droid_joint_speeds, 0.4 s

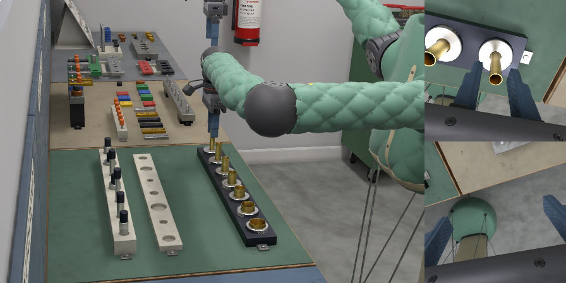R joints -19 124 27 117 -59 79 -142, 623 -401 305, 0 0 -100, 0 -100 0, 110. L joints 93 18 -93 108 -88 87 -86, 648 -125 91, 0 0 -100, 9 -100 0, 31. Torso joints 600. Base. Camera 922 1613 737, -15 -92 -36, -99 14 5

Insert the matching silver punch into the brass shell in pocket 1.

[0.00, 0.00, 0.00, 0.00, 0.00, 0.00, 0.00, 0.00, 0.03, 0.00, 0.03, -0.01, 0.04, 0.03, -0.01, 0.72, 0.000, 0.000, 0.000, 0.000]
